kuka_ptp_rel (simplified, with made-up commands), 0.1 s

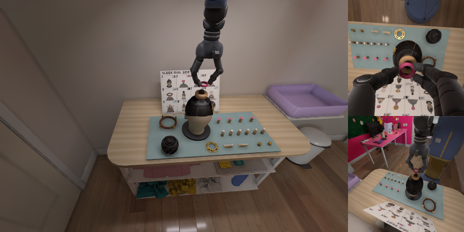R joints 132 16 -118 98 -70 37 63, 753 -9 352, 0 0 -100, -26 96 0, 32, tips 0 -27 176, 15 27 178, -15 28 178. Torso joints 584. Base. Camera 139 14 658, 73 15 -66, 20 -98 0

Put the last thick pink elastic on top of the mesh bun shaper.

PTP_REL {A1 -0.41, A2 -0.05, A3 0.10, A4 0.19, A5 0.16, A6 -0.46, A7 0.34}
GRIP(17.2)
